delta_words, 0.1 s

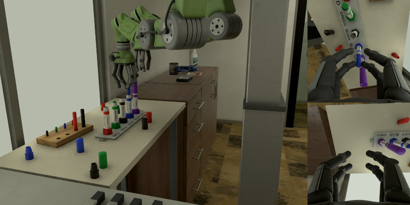R -60 192 1418, 0 100 0, -33 0 -94, 35, tips 18 -26 147, 18 26 146, -18 26 146, -18 -26 146. L -128 235 1211, 0 100 -1, -83 0 56, 23, tips 19 20 147, 18 -20 147, -18 -13 145, -18 14 144. Base. Camera 398, -1 25 97, 100 2 0

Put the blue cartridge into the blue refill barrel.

R right 0 open 1t500500501i500501501m500501501r500499501 L down 28 tipaway 0t500500500i500500500m500504499r500496499 B500500500
